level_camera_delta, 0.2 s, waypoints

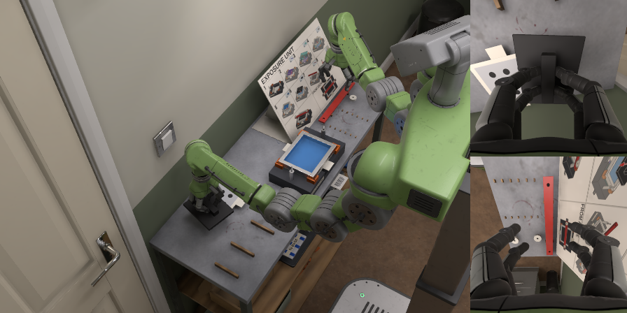R 278 1414 1550, 0 100 0, -83 0 56, 79, tips 18 -52 147, 18 42 147, -18 43 147, -18 -44 147. L -199 1471 1049, -1 100 0, -75 0 -66, 15, tips 18 15 146, 18 -17 146, -18 -17 146, -18 15 146. Base. Camera 1562, -6 76 65, 100 7 0

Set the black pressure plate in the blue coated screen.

R500500500500500500482t500509500i500488500m500488500r500512500 L544478526500520499485t500474486i500538477m500537478r500464478 B500500500
